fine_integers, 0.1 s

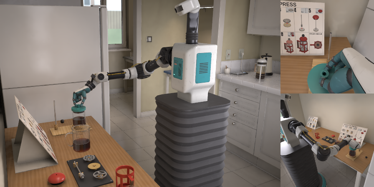R 489 -491 156, 24 51 -82, 94 -34 7, 7, tips 18 31 124, 17 61 125, 7 45 63, -10 43 56, -22 42 51. Base. Camera 888 1206 686, -43 -87 -26, -90 44 1
48889,-49069,15639,-22358,-16122,-7491,683,1790,3145,12390,1695,6123,12532,662,4533,6255,-988,4314,5558,-2174,4173,5085,0,0,0

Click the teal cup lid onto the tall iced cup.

48829,-49069,15454,-22357,-16127,-7528,0,2060,5593,11436,2019,3610,11419,659,4541,6257,-1000,4342,5535,-2109,4089,5153,-4,1,-2
